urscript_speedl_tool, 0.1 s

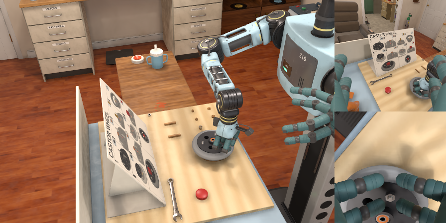R 176 878 892, 0 100 0, -52 0 -85, 13, tips 19 -14 109, 19 14 109, -19 15 109, -19 -14 109. L 267 496 606, -88 27 38, 37 -11 92, 112, tips 19 66 131, 19 -66 131, -19 -66 131, -19 66 131. Base. Camera 942, -3 62 79, 100 4 0

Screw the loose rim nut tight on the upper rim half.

speedl(in_tool([-0.001, -0.033, 0.018, 0.01, 0.00, -2.03]), a=5) # right
rq_move(226) # right
set_thumb([0.000, 0.000, 0.000]) # right
set_index([0.000, 0.000, 0.000]) # right
set_middle([0.000, 0.000, 0.000]) # right
set_ring([0.000, 0.000, 0.000]) # right
speedl(in_tool([0.000, 0.000, 0.000, 0.00, 0.00, 0.00]), a=5) # left
rq_move(0) # left
set_thumb([0.000, 0.000, 0.000]) # left
set_index([0.000, 0.000, 0.000]) # left
set_middle([0.000, 0.000, 0.000]) # left
set_ring([0.000, 0.000, 0.000]) # left
set_base([0.000, 0.000, 0.00])
